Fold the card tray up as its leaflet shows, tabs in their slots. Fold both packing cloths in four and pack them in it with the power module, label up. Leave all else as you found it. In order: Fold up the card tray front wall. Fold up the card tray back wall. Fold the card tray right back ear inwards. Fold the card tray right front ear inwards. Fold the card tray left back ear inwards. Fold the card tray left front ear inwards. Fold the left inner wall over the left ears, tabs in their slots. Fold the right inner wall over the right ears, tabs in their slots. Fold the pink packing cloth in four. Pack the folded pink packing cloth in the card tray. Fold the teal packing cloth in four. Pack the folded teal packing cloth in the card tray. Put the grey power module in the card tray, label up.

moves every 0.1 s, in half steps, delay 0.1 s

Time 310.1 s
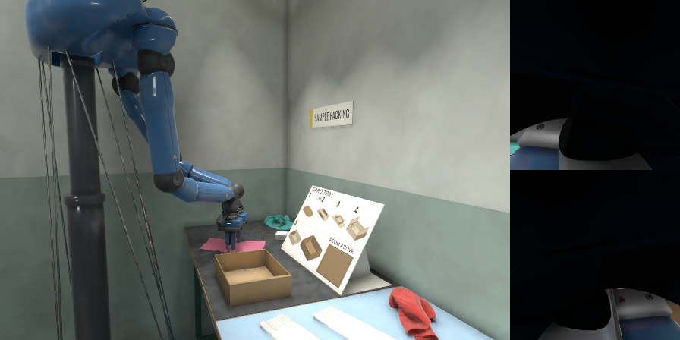C505 R475614559500600500598500478011e429531498 L479614581500600500402500522004e408519581

R500502500500500500494
R500500500500500500494
hold
hold
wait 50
R500488500500500500497 L500488500501500501497
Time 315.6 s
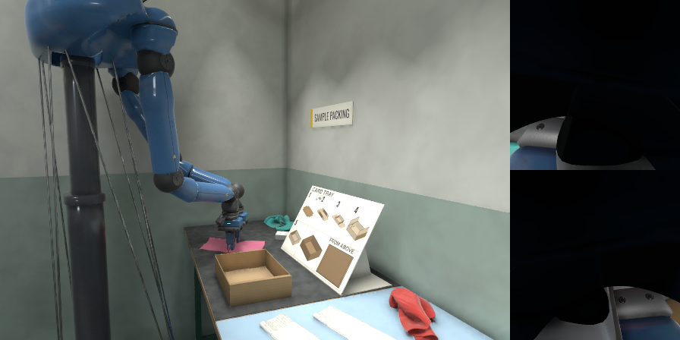C505 R475614559501600500598500478004e429531497 L479614582500600499402500522004e408519581

R499472499 L500474500
R499466499 L503466500
R497466500500500500504 L503464500500500500504
R497458500 L500456500499500499500
R500448500499500499500 L500448500499500496500
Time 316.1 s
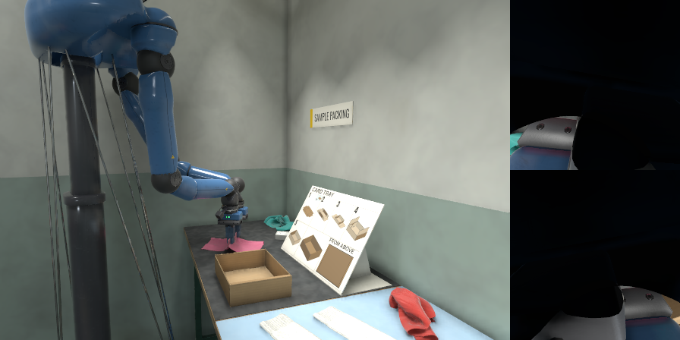C505 R474605559501600501598500478004e427531495 L480605581500600500402500522004e403522581

R500444500497500497500 L501444501
R500444500499500496500 L501444501500500497500
R500444500 L500444500500500497500
R499446499497500497500 L500446500500500497500
R500444497497500497500 L500444500500500497500
